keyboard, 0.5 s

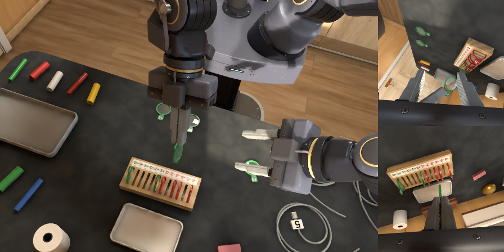R 17 507 294, -2 85 -53, 91 -21 -37, 1. L 141 508 271, -64 64 41, -23 35 -91, 50. Camera 659, 6 84 53, 100 -7 0

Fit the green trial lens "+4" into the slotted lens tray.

R> a47 f47 s16 i3 q4 j9 x1 L> d22 f26 w17 i11 q38 l33
